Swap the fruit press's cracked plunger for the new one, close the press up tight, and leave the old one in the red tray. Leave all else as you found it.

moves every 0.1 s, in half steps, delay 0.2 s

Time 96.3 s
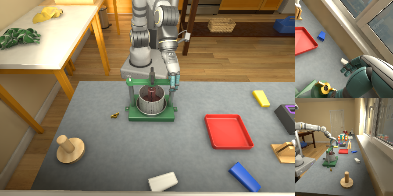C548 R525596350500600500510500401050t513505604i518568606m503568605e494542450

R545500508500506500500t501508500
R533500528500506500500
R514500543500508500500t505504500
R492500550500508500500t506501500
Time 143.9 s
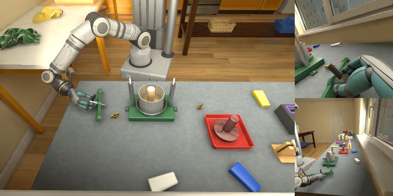C548 R441636363583554515520496402017t513522605i518552606m503552607e447574424

Rt502519494i499489496m500494497
Rt501513496i500493497m500496498
Rt501512497i500493498
hold
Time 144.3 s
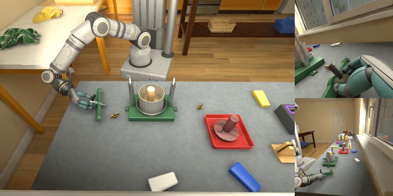C548 R441636364583554515520496402014t513524604i518551605m503552605e447574424

R500498500500500503500m501495498
R506492501497500515500
R511486501494500528500
R515480503490498539500
R518478503491498543500t501513496i499492497m500494498
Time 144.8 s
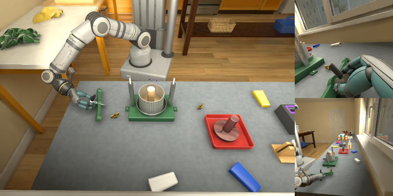C548 R441635364581557514520497402014t513524604i518550605m503552605e449571425

R518478503491498546500t501515495i499491497
R521480504492498545500t502517494m500493497
R521480504491498543500t502517495i499491497
R522482505491498543500t502516495
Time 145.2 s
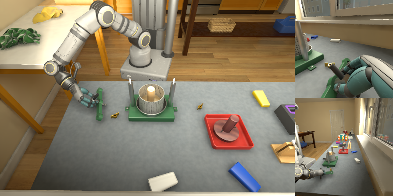C548 R443633364564576511521496402014t512525604i518550605m503552606e458560429

R524482504491498543500
R524484504492500545500
R524486504492500545500
R524488504491500546500
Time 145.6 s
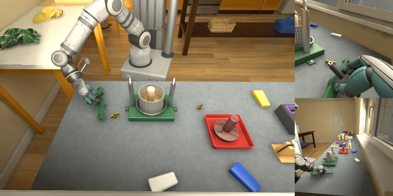C548 R447631365543590507523497403014t512525604i518550605m503552606e467551434

R525490506491498543500
R527490504491498543500
R525492506491500543500
R524490504493500542500
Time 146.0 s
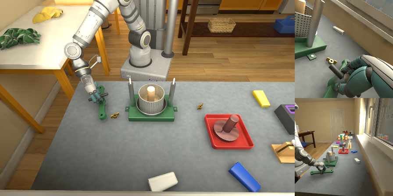C548 R450630365518598503524498403014t512525604i518550605m503552606e477545442

R518468503494498531500
R514442502498494517500
R516412500499484506500
R524396498500470500500
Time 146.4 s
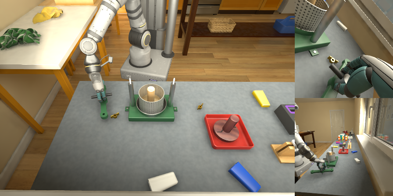C548 R453628366496600498525499403014t512525604i518550605m503552606e484542449

R533390496500460500500
R537390498500454500500
R539392497500452500500
R537394498500452500500
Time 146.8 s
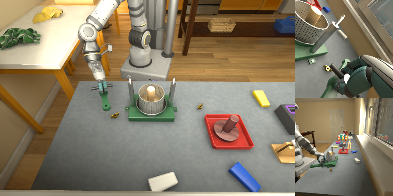C548 R457611365495600497540500408014t513525604i518550605m503552606e486542453

R539394497502452499500
R542398497500452500500i499490496m501492496
R549404497502452499500
R557410495499452498500
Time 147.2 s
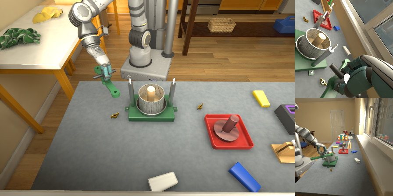C548 R464593365496600496564500423014t513525604i518550605m503552606e486542452

R567420495499454498500
R577432494499454498500
R587448494500452500500
R593466492500452500500
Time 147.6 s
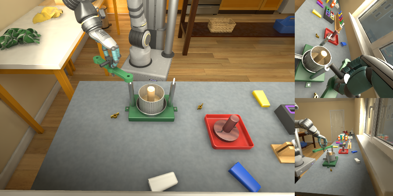C548 R474579364497600495582499443013t513525604i518550605m503552605e485542448

R598492491500452500500
R596514492500454500500
R592536493500454500500
R585548494500456500500
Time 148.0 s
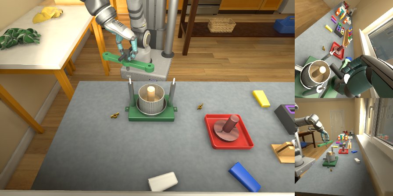C548 R490574363498600495595500468013t513525604i518550605m503552605e486543444

R570552495500460500500
R552548497502468499500
R530530499
R513514500499492498500
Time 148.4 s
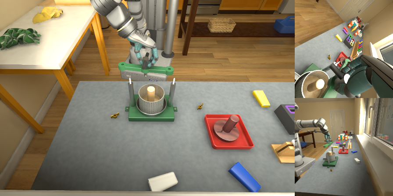C548 R504583362499600495600500493013t513525604i518550605m503552605e486545440

hold
hold
R497496500500500500500
hold
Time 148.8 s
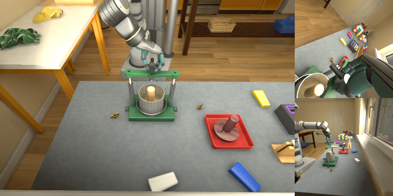C548 R507586362500600494600500499013t513525604i518550605m503552605e486545439

hold
hold
R499500498502498499500
R499504498504496499500
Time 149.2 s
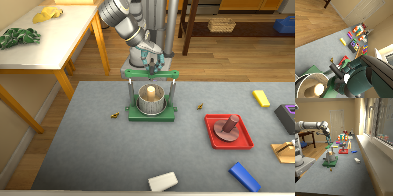C548 R506586362500600495600500499013t513525604i518550605m503552605e486545439

R499510498506494498500
R497514500
R497518500
R497520500
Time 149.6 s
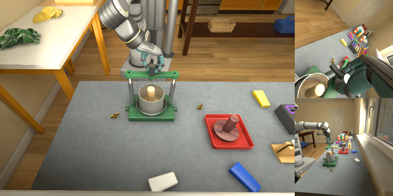C548 R507588361501600497600499502013t513525604i518550605m503552605e486546437

R498522501
R498524501
R498526501
R497524500
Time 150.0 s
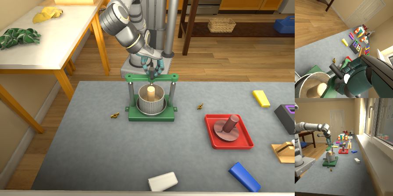C548 R507592361501600497600499502013t513525604i518550605m503552605e486546437

R497518500
R497512500
hold
hold
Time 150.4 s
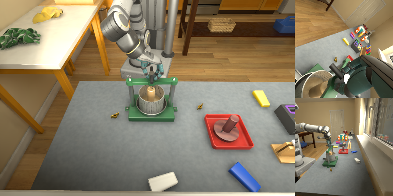C548 R506596361501600497600499502013t513525604i518550605m503552605e486546437

hold
R498500501t500512496i499493497m501494497
R498498501t500504499i500498499m500498499
Rt500499500i500501500m500501500
Rt500499500i500501500m500501500
Rt500498500i500502500m500502500
Rt500498500i500502500m500502500
Rt500494500i500507500m500507500
Rt500489500i500513500m500511499
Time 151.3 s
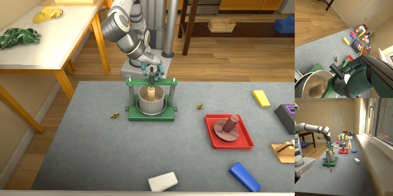C548 R506596362501600497600499502019t512522604i519552605m503555606e486546437

Rt500492500i499512500
R497490500t501500500i499503500m501501500
R494458499501502502500t501500500i499501500m501500500
R485426497501508502500
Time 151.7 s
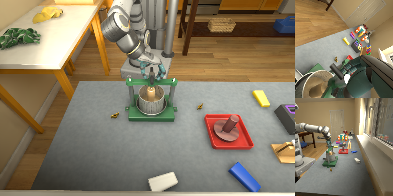C548 R506596362501600497600499502037t512514604i518564605m503564605e486546437

R458414490501522502500t500499500m500501500
R431428481502534499500
R409468473502544499500
R399506471502546499500
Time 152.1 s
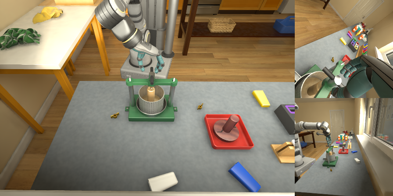C548 R501584360500600498600500492036t513515604i518563605m503564605e485546437

R399536471500548500500
R399550471500548500500
R407562474501548502500
R420574477503548500500
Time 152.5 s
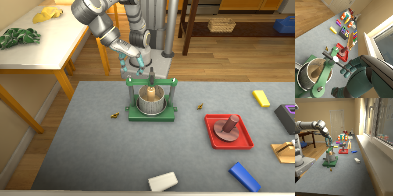C548 R485587355500600498594499465036t513515604i518563605m503564605e482546437

R439590482501548502500
R459604487500548500500
R470612491500548500500
R475616494500548500500
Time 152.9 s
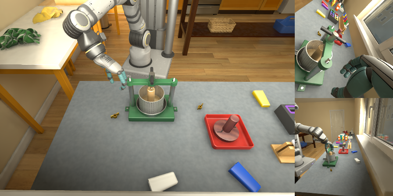C548 R473601352500600500581500441036t513515604i518563605m503564605e480546437

R475616494500546500500
R475614494501546502500
R478606495500542500500
R481588495500536500500
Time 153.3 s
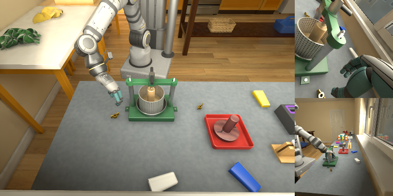C548 R469620351500600500562500421036t513515604i518563605m503564605e480547437

R487558497500524500500
hold
hold
hold
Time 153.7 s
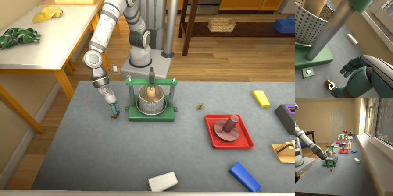C548 R467632350501600500547500412036t513515604i518563605m503564605e478548435

R500502500
R498518501500494500500t500505500i500496500m500495500
R497536500500488500500
R496546501500486500500i500496500m500495500
R497544500498488501500t500504500i500496500m500495500
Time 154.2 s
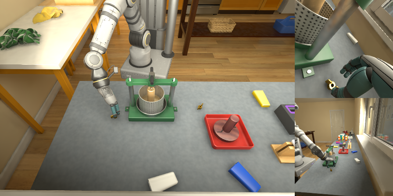C548 R467634350500600500548500413032t513517604i518562605m503562605e477548433

R498534501i500496500m500495500
R498524501t500503500i500496500m500495500
Rt500503500i500496500m500495500
Rt500504500i500496500m500495500
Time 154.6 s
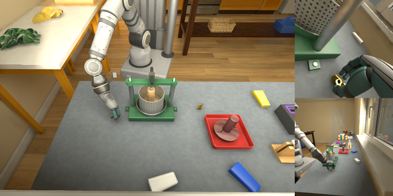C548 R466641350500600500554500416022t513521604i517557605m503556605e475551431

Ri500496500m500495500
Rt500504500i500496500m500495500
Rt499502500i500496500m500497500
Rt499499500i500496500m500500499
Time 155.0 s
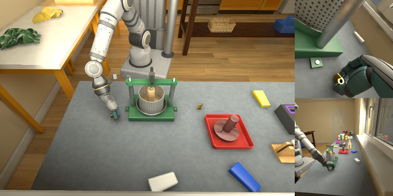C548 R466642350500600500554500416014t513525604i517552605m503550605e475551430

Ri500495500m500501499
Rt500504499i500499499m500498499
Rt501510497i500497498m500496499
R500494500t501509498i500499499
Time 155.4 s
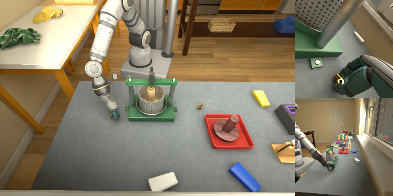C548 R466642350500600500554500416014t512523605i518549606m503550605e475551430

R503466500
R504430502t501507498i500497499
R508398504t501508498i500495498m501495498
R511382507
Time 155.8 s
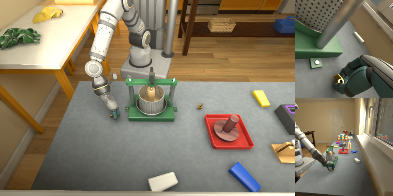C548 R466639350500600500554500416011t513526604i518550605m503549605e476549432

R513374507502498499500t500508498
R515372509i499497499
R515372509
R516374510500498500500t500510497i499496499m500495498
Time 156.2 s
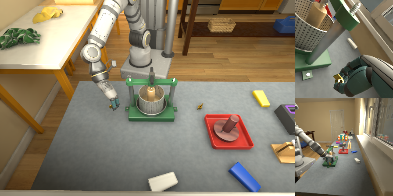C548 R468620351500600500554500416010t514526604i518549605m504549605e481545440

R520376512t500512497i500495499m500494498
R528382516i500494498
R550404527m500494497
R570432539
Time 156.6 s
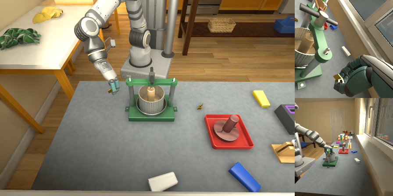C548 R471599353500600500555500417010t514526604i518549605m504549606e485543446

R575478542
R564514538500498500500
R539526523
hold
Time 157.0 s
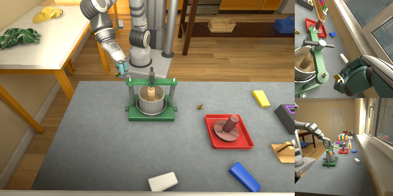C548 R482589359499600499555500417010t513526604i518548605m503549605e490541455

Rt500508498i500497499m500495498
R500502500502500499500
hold
R499502498500498500500
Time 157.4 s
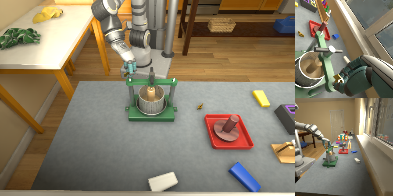C548 R486592361499600499556500417010t513526605i518549605m503549605e491541457

R500506497498492504500
R500512497497486505500
R502518499498484507500
R502520499497488505500
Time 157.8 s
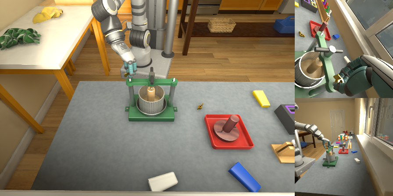C548 R486592361499600499558500418010t513526605i518549605m503549605e490541456

R499516498498492504500
R499514498498500501500
R497508500500514500500
R497504500500532500500t500509497m501494497
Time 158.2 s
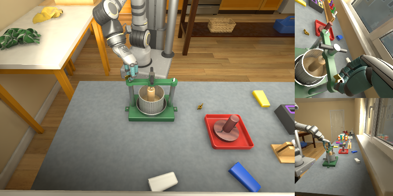C548 R486595361496600497563501423010t513526605i518549605m503549605e490541456

R497504500500544500500t500510497i499495499
R499504498500550500500t500511496i499495498m501492496
R499502498500550500500t500511497m500492497
R496502498500550500500
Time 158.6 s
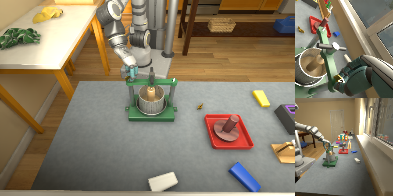C548 R487596361495600498549501413010t513527604i518549605m504550605e492541459

R496502498500550500500t501511497
R496502498500548500500
R496502498500536500500
hold
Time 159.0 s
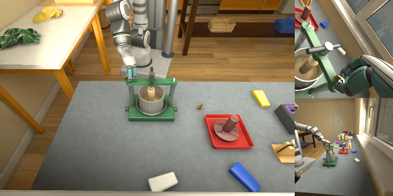C548 R487596361495600499523501403009t513527604i517549604m503549605e494541463

hold
hold
hold
R497502500502500496500t500505498i500498499m501496498
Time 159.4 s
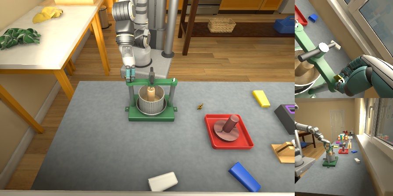C548 R487596361495600500511501401009t513527604i517548604m503549605e495541463

R500502500502500493500t499500500i500499500m500499500
R500502500501500492500t500499500i500501500m500501500
R503500500501500492500t500499500i500502500m500502500
R506502498t501498500i500503500m500502500
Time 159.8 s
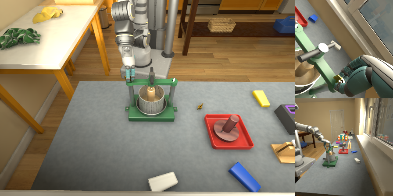C548 R487596360497600500511501401012t512525604i517549605m503550606e494541463

R509500492t500497500i500503500m500503500
R516498482500500497500t500492500i500509500m500511499
R520496471t500487500i500515501m500515500
R521498462i500514501m500513500
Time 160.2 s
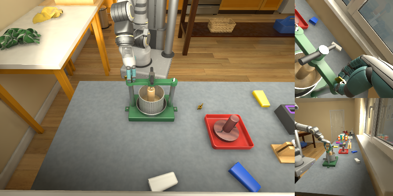C548 R488596360500600501511501401019t513522604i517553605m503555605e494541462

R517500458
R505500455m501503500
R490500452
R463500460500504500500i500501500
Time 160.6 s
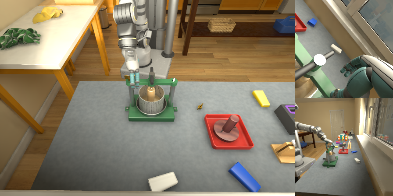C548 R491596353500600501512501401047t512508604i518567606m503567605e492541456

R443500474500508500500t501505500
R439500498498512501500
R447500520498512501500t497505500
R467500539498512501500t496503500
